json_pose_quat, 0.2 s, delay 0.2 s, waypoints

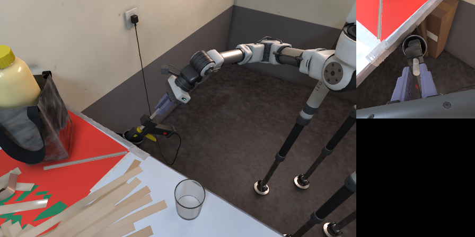R 753 -172 824, 68 8 -73, 12 -99 0, 16. Camera 803 427 1387, -14 -69 -71, -98 19 1
{"arm": {"position": [0.753, -0.172, 0.824], "rotation": [0.023, -0.929, -0.053, -0.366], "gripper": 0.016}}

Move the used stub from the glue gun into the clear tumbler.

{"arm": {"position": [0.746, -0.172, 0.830], "rotation": [0.027, -0.928, -0.059, -0.366], "gripper": 0.009}}
